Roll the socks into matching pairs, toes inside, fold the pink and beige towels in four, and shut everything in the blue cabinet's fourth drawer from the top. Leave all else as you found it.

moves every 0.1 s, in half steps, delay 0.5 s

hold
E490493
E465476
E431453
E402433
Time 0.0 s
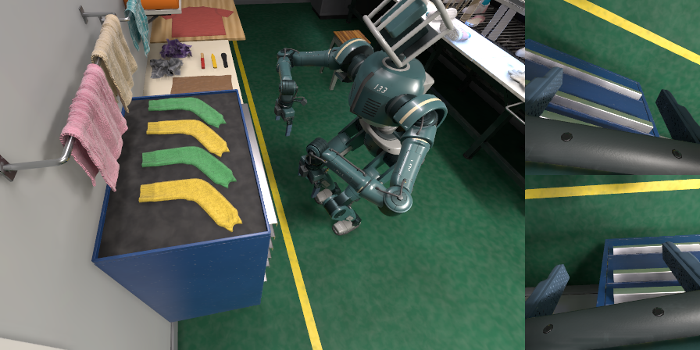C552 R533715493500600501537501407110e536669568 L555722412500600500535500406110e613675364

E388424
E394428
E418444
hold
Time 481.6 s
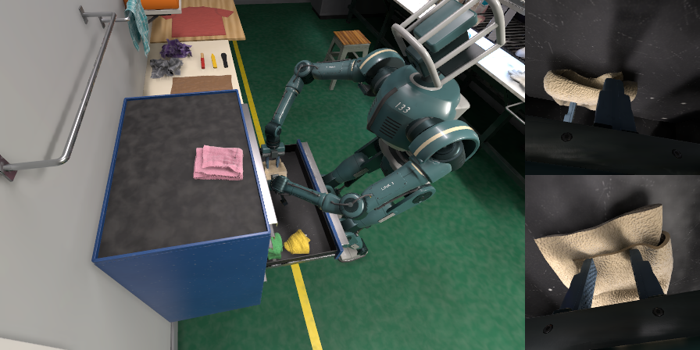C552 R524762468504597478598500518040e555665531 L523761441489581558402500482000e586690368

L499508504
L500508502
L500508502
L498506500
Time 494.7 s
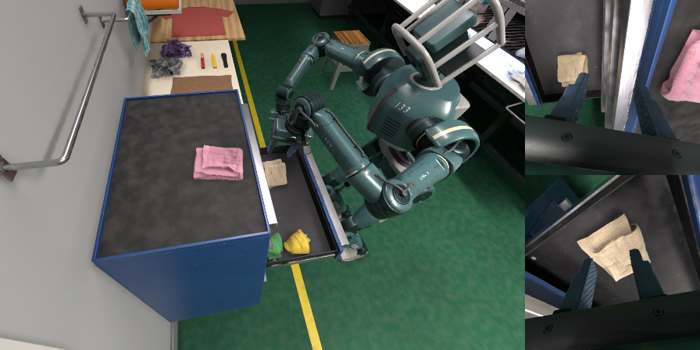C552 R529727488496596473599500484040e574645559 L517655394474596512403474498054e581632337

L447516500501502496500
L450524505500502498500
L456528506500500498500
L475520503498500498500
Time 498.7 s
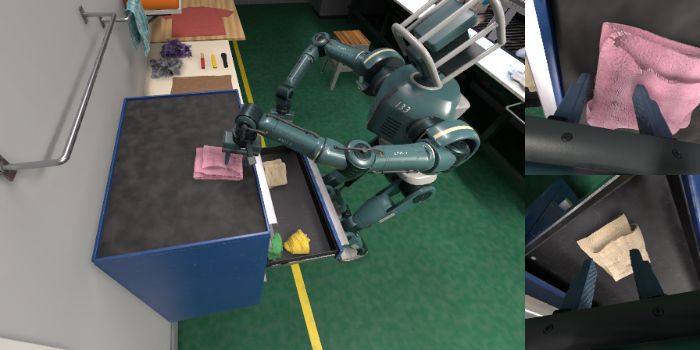C552 R530727488496596473599500484040e574645559 L484668392479597510402479494050e567631369

L494502499499500504500
L494502499499500504497
L494502499499500506500
L494502499498500508497
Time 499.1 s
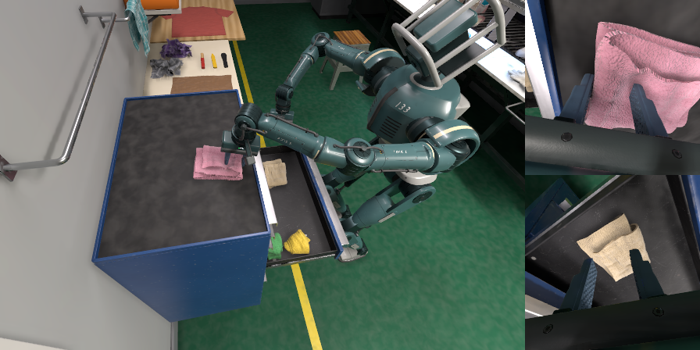C552 R530727488496596473599500484040e574645559 L483668392477597509403478494043e567630370

L494502499500500508500
L494502499500500510497
L494502499500500510500
L494502499498500510497
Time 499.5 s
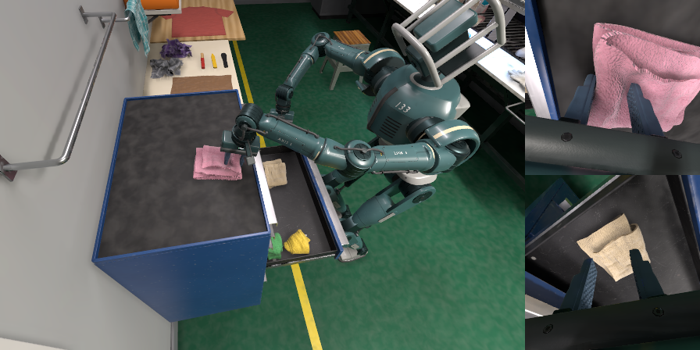C552 R530727488496596473599500484040e574645559 L482668392474596509403475494037e567631369

R500500500 L494502499498500512500
L494502499500500512497
hold
L498502500500500502497
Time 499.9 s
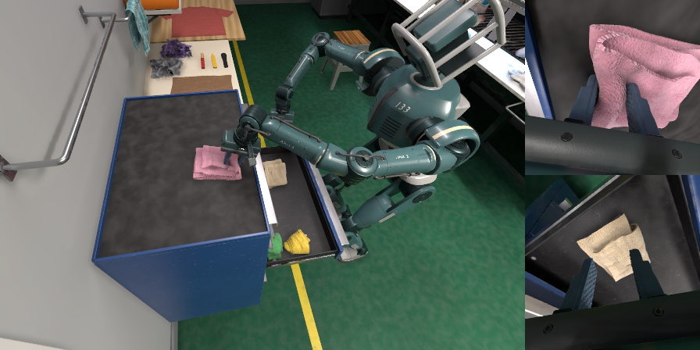C552 R530727488496596473599500484040e574645559 L481668392467594509406468495032e568633364

hold
L498502500500500500497
hold
L500502500500500500497
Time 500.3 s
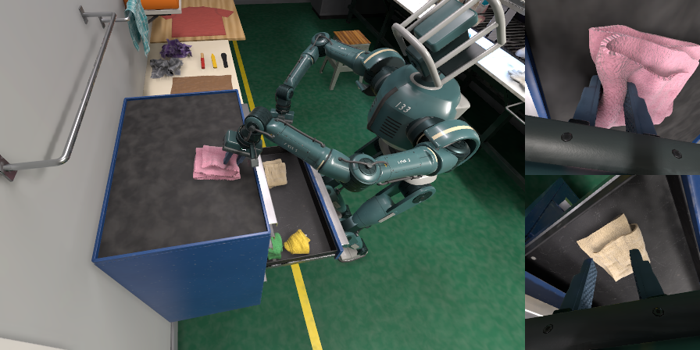C552 R530727488496596473599500484040e574645559 L480668392460591508408460495027e569634359

hold
hold
hold
L502492500
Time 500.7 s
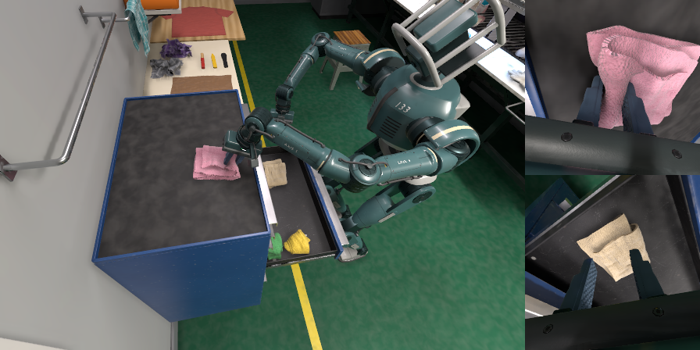C552 R530727488496596473599500484040e574645559 L479668392459591508409459495022e569635359

L502482498500500502500
L502474500501500504497
L502472500501498504496
L504470501500498502508
L502470500500500502508
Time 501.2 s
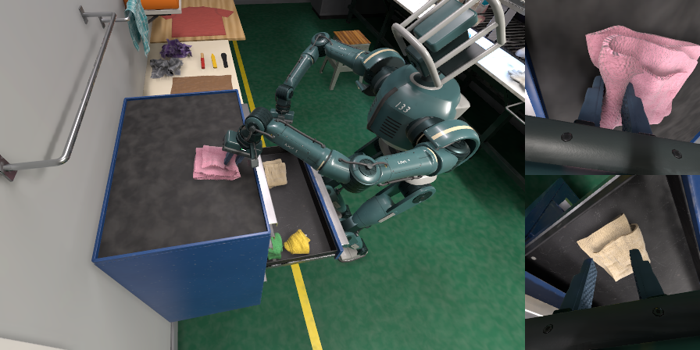C552 R530727488496596473599500484040e574645559 L480668392459591508409459495020e569635359

L502470500501502504508
L502468498501500504508
L502466498
L502464500500500502500
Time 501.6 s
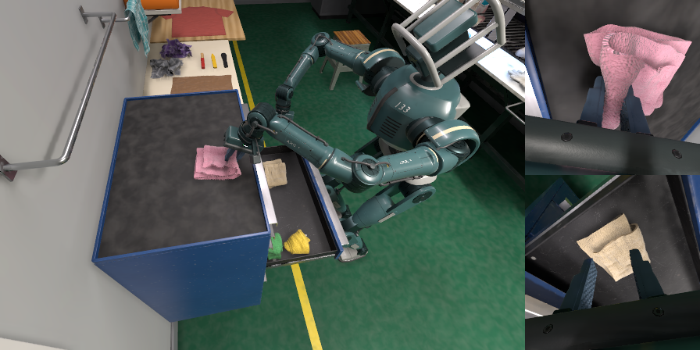C552 R530727488496596473599500484040e574645559 L480663392457590508410457494018e570633358

L502464500499500504500
L502464500
L502478500500500502500
hold
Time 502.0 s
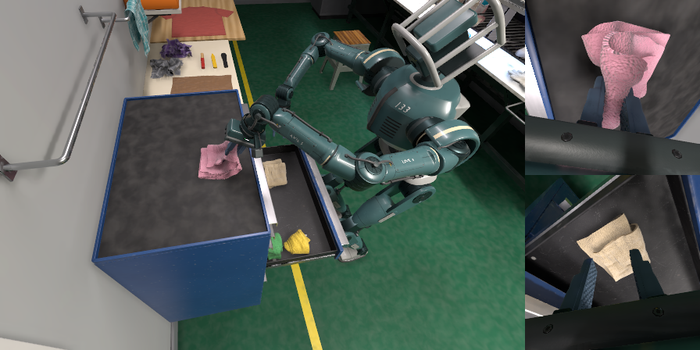C552 R530727488496596473599500484040e574645559 L481656392455589508411455494017e570630357

hold
hold
hold
hold
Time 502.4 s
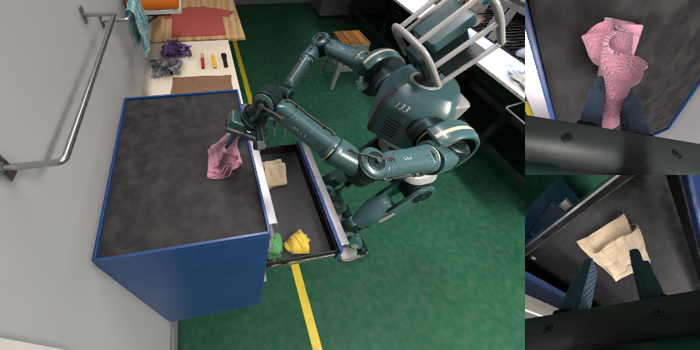C552 R530727488496596473599500484040e574645559 L481648392453588508412454494017e571627358

L504480499500500500506
L510462500
L516454501e506470499
L518458501500498500500
L520458502
L522460502
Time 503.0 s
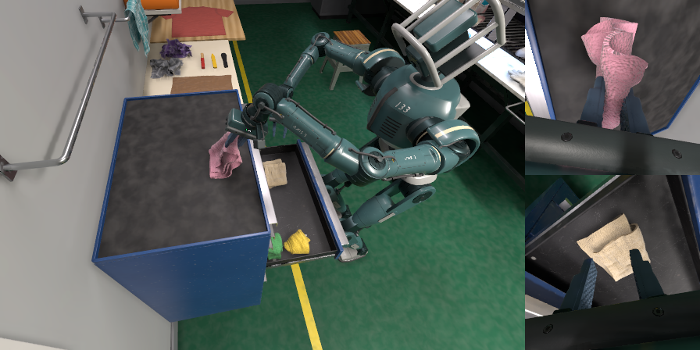C552 R530727488496596473599500484040e574645559 L481648392453588508412453494017e571626358

L526458503500498500506
L528456501500494500500
L532458502500492500500
L536464505500492500500
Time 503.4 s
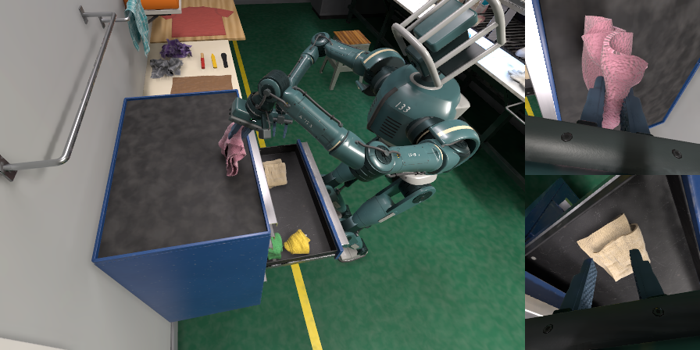C552 R530727488496596473599500484040e574645559 L484638392453588507412453493016e572621358

L542476504500490500500
L546488503500486498500
L556498503501482494500
L566504505502478492506e517494473
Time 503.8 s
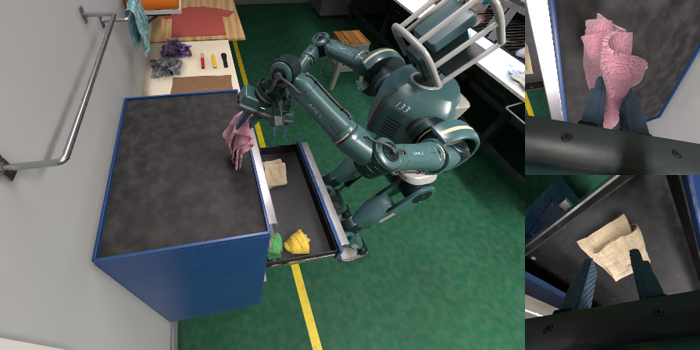C552 R530727488496596473599500484040e574645559 L490629392453588506412453491016e574617357

L574506506503474493500e522490470
L578508505503474493500e526482468
L573510504503476493500e532472470
L565514502503474493500e533466476
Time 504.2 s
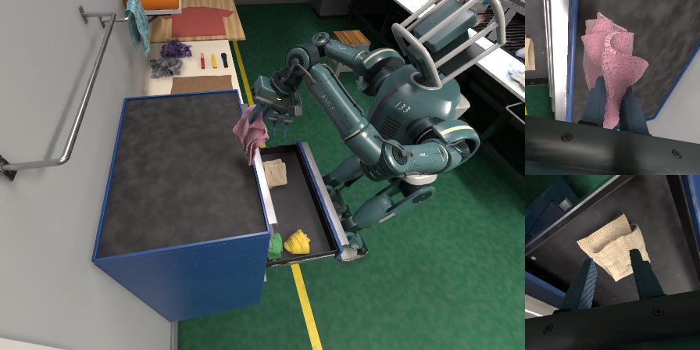C552 R530727488496596473599500484040e574645559 L500624393453588502413454483016e576614353

L549514499503474493500e527470485
L533514496505474493500e516482491
L523518496505474495500e511486494
L521524498505472497506e513486494
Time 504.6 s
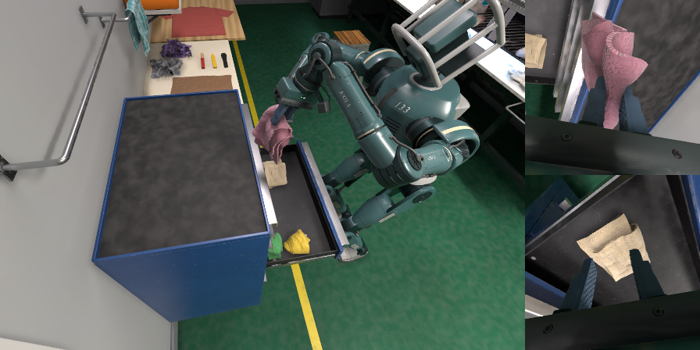C552 R530727488496596473599500484040e574645559 L514625394456590496415458468015e581612346

L519528498505472497500e509494494
L517532495505474497500e503504493
L515538495505474497500e500510492
L515538497505474497506
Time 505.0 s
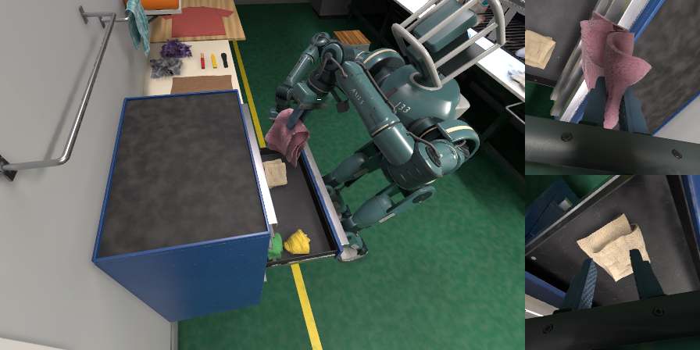C552 R530727488496596473599500484040e574645559 L526629394463592491423463448015e586606342

L509522498502484498500
L502508498502496498506
hold
L500498500500500500500
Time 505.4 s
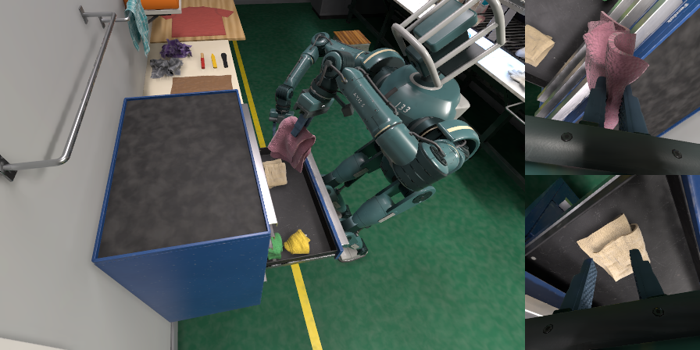C552 R530727488496596473599500484040e574645559 L530636393467593487434467432014e588605341

hold
L500500500
L504518499502490500500
L509538498504478499500
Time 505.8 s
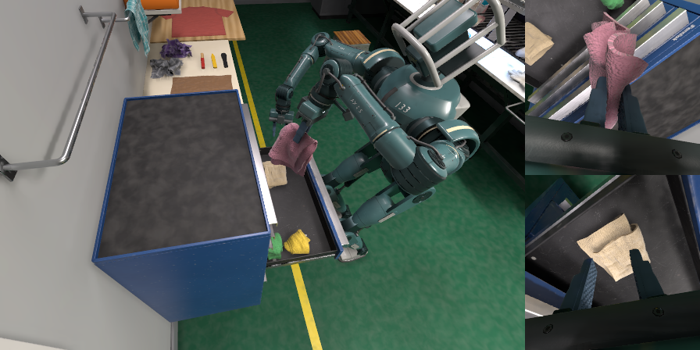C552 R530727488496596473599500484040e574645559 L531640393470594486440470426013e588607340

L511548496505474497500
L511552494505472497500
L511554496505472497500
L511554496505474497500
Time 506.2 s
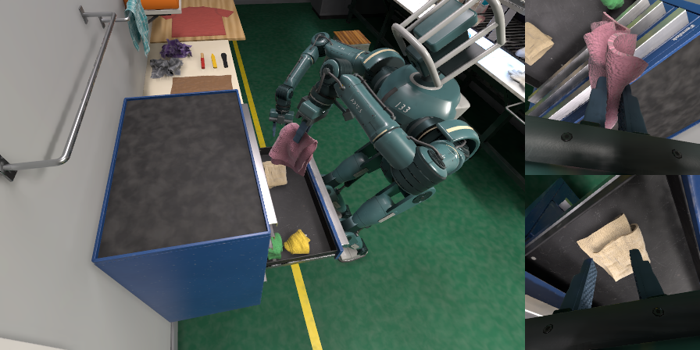C552 R530727488496596473599500484040e574645559 L532640393470594486441469425013e588607340

L509554496505474497500e499514494
L507554495505472497500e497516495
L505556493505472497500e495522495
L505556493505474497506
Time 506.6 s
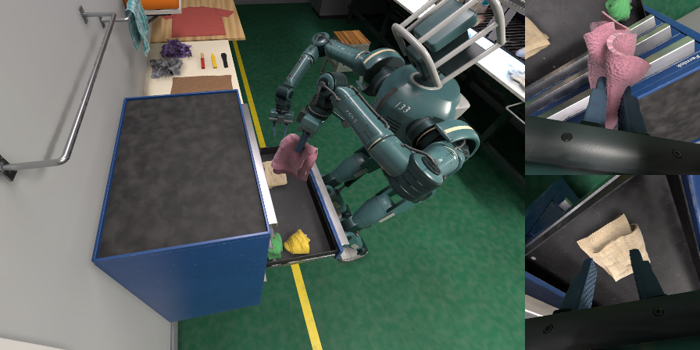C552 R530727488496596473599500484040e574645559 L534649392474595484454473415013e587611338

L505558493505476497500
L505562493502478498500
L503568493502478498500
L503572493502478498500
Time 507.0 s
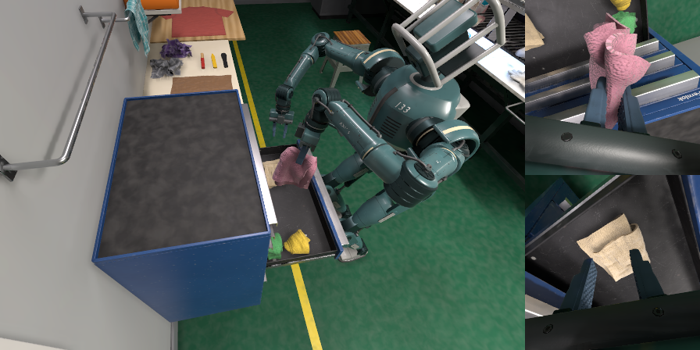C552 R530727488496596473599500484040e574645559 L536662391479596482472477407013e587615337

L503574493502478498500
L503574493502478498500
L502568492502478498500e493526503
L502566492500478498500
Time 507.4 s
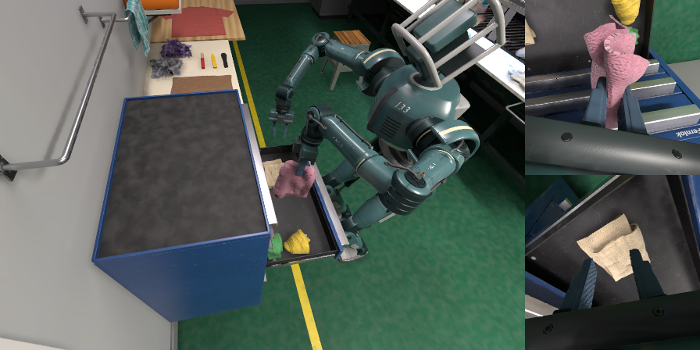C552 R530727488496596473599500484040e574645559 L537677389485597482491480402013e585621336

L501554494500484498500
L503548496502490498500
L501542496
L501540496
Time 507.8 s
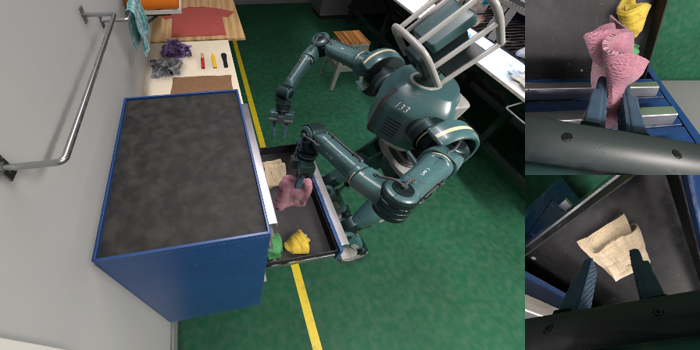C552 R530727488496596473599500484040e574645559 L538693388490598481507482402013e584629335

L501536496
L500534498
L498530498500498502500
L500524498
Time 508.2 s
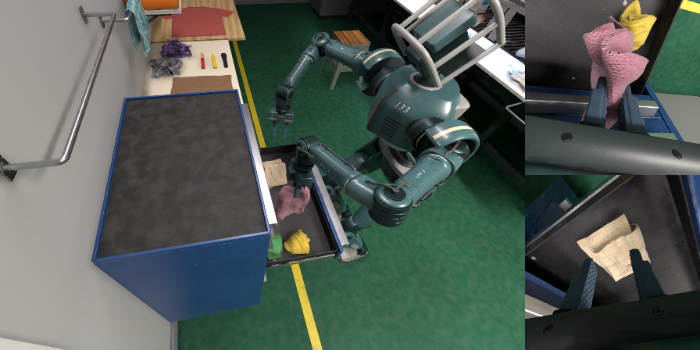C552 R530727488496596473599500484040e574645559 L539705387493598481517483403013e583635335

L500514498500500500500
hold
hold
hold
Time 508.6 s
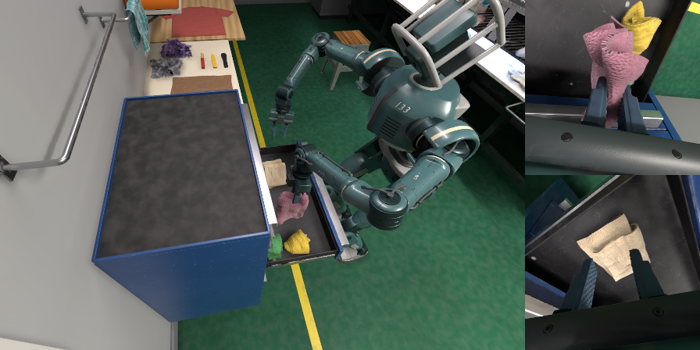C552 R530727488496596473599500484040e574645559 L539713386493598481517483403013e583639335

hold
hold
hold
hold
